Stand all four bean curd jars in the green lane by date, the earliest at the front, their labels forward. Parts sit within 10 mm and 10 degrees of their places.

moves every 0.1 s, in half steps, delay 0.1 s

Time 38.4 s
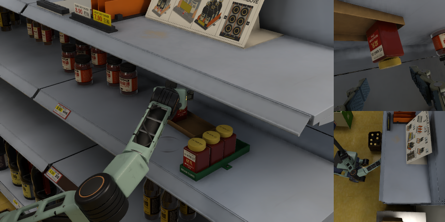C527 R511652584514534593401501515076e468650441

hold
hold
R503506512e506508514
R504512529e509512527
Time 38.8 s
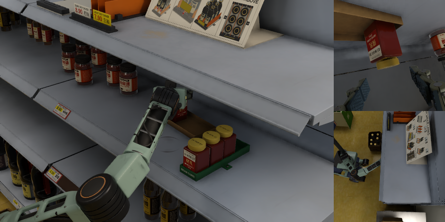C527 R511651585514534593401501514076e468650441

R506520547
R509520555500500500484
R508522548
R504518533
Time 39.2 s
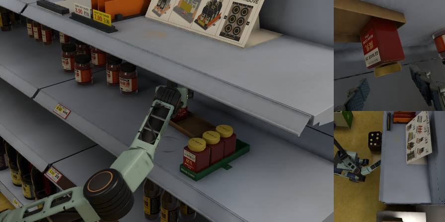C527 R512655595513534593401501514073e470653450

R503510517
R502504505500502500500
hold
R498500499500500500480
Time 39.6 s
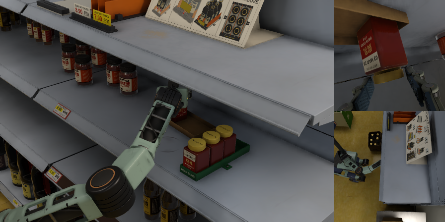C527 R513658598514534593401501514060e471654454

hold
hold
hold
hold
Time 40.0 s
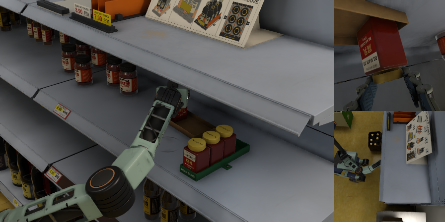C527 R513657598514534593401501514049e471654454

hold
R500496500
R500484500
R501468498
R498460490500506500500
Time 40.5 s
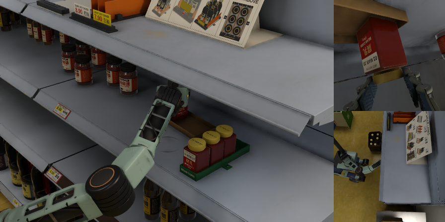C527 R513656598513535593401501514049e471654454

R498460481501512498500
R496468467501520498500
R497484452500528500500
R496490436500532500500
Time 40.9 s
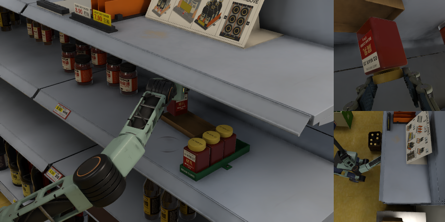C527 R512649594522534591403501523049e465644450

R497496423500534500500
R501498411499536502500
R504498404497536501500
R507498399497536501500
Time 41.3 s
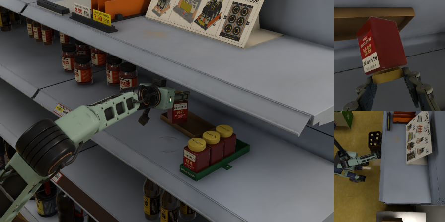C527 R512648576547533582413501550049e441618442

R506500401499534502500
R507510412500532500500
R508520424498530499500
R506522443498524499500
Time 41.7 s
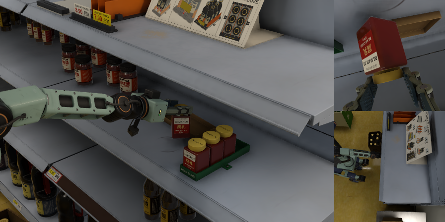C527 R513650555566533568428501569049e410602448

R503522457500520500500
R503524466500516500500
R502524477500512500500
R503522486500508500500
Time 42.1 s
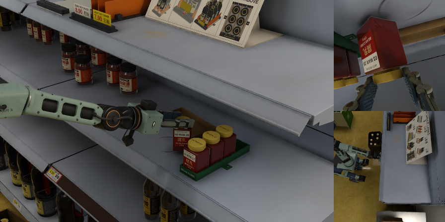C527 R514655546574533558438501578049e397600456

hold
hold
hold
R500500500500500500523
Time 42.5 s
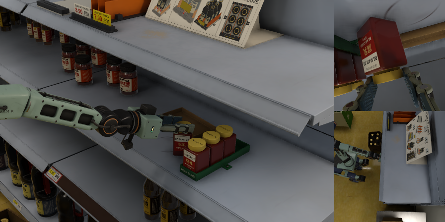C527 R514657545576533557440501580049e398600456

hold
hold
hold
hold
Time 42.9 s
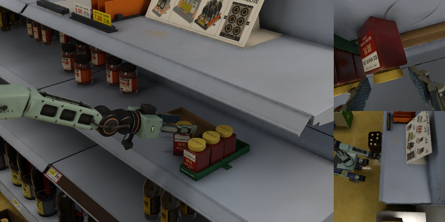C527 R514657545576532557440501580072e398600456

hold
R500500500499500502500
R501498503497498505500
R501496503493498510500
R504496500489496514500
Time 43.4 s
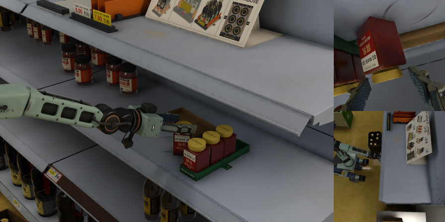C527 R514657545574536557439501579072e398600456

R504498502486492515500
R504494495490486511500
R500490500497478505500e547510440
R500488500503472499500
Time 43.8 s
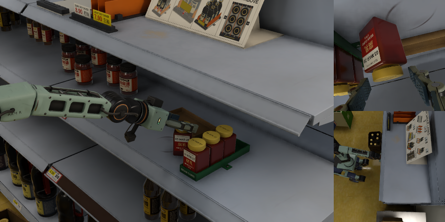C527 R515657545566547558433502574072e403601451

R501492503504466495500
R501496498506464496500
R501500498509464495500
R502504496509464495500
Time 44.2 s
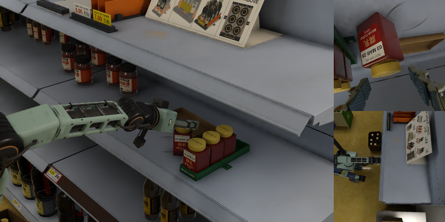C527 R515656545550544574417501556072e419608432

R501510498505464498500
R502512501503470499488
R502512501503480499500
R499510502502488501500
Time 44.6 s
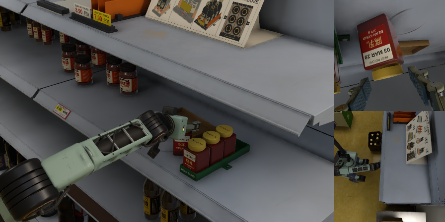C527 R516658544532541585406501535066e438624416

hold
R500502500
hold
R501500498500500500480
hold
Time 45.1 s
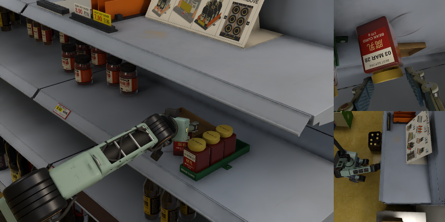C527 R516659544529541587405501532060e442628414

hold
hold
hold
hold
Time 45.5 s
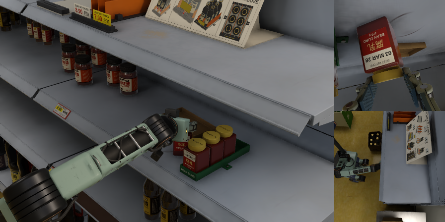C527 R516659544529541587405501531049e442628414

R504494502
R509482504500504500500
R523470511500510500500
R543464521500520500500
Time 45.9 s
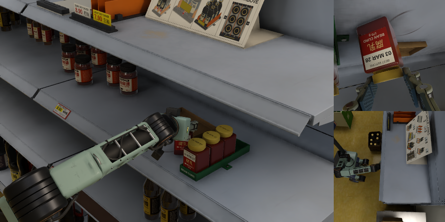C527 R517658544529541586405500532049e441627415

R563466531501528498500
R569474536501532498500
R571484541501534498500
R568490544500536500500
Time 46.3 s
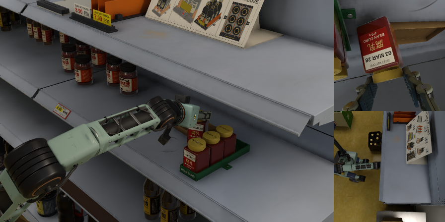C527 R529651551545541580413501549049e439619430

R565492540500536500500
R559494529501534498500e478482605
R556496509501532498500e481490584
R550498489501530498500e484494561
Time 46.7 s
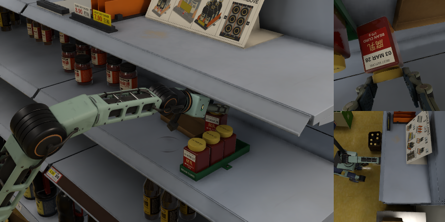C527 R543649559563540566427500569049e435613454

R544498468501526498500e490498533
R542502451501522498500e496500509
R534502448500516500500e500498496
R520502459500512500500e499498493
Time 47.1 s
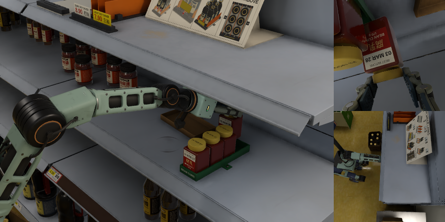C527 R553648554575539553442500582049e433613462

R510500474
R503500488
R501498498
hold
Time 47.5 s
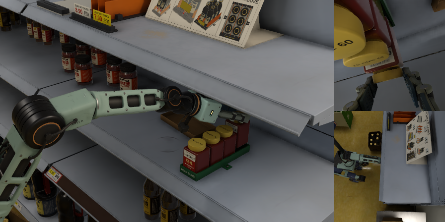C527 R556649548578539549447500585049e433613460

hold
R497500496500502500500
R495502496
R495504496
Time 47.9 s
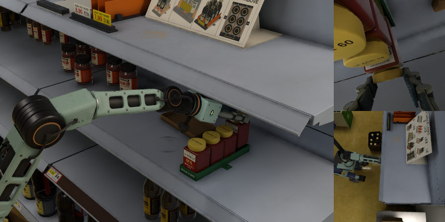C527 R556649547578539549447500585049e433612460

R497508496
R498510499
R497510501
R498510499
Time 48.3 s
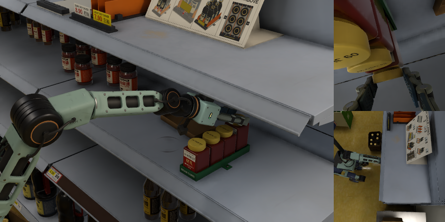C527 R556651547578539549447500585049e432612461

R501510498
R501510498
R500510500
R497508501
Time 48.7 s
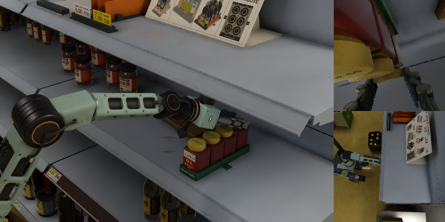C527 R556654547578539548447500585049e433612461

R497506501
hold
hold
R500500500500500500519
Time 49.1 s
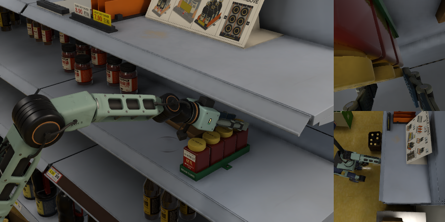C527 R556655547578539548447500585049e433612461

hold
hold
hold
hold
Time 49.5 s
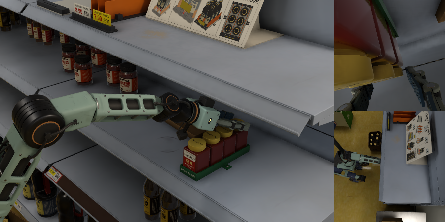C527 R556655547578539549447500585068e433612461

hold
R497498496
R488492488e494494481
R473484478e484488465
